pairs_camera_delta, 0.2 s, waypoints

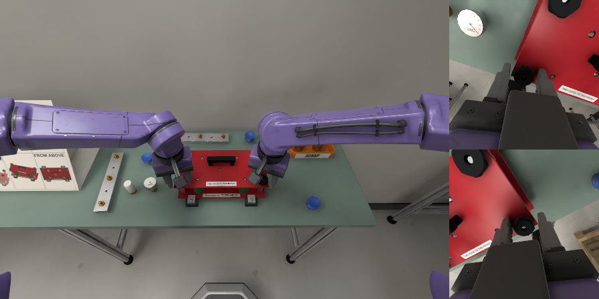R 113 89 608, 0 62 78, 93 29 -23, 45. L -132 91 606, 0 62 78, 97 -18 14, 45. Base. Head 0 52. Camera 638, 0 -62 -78

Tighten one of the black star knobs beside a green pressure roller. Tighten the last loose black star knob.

R: position x=+0 y=-2 z=-3 rotation rx=+0.0 ry=+0.1 rz=+0.1 | L: position x=+0 y=-1 z=-2 rotation rx=+0.1 ry=-0.3 rz=-0.4 | base forward=+0 left=+0 turn_left=+0.0 | head pan=-0.1 tilt=-0.1
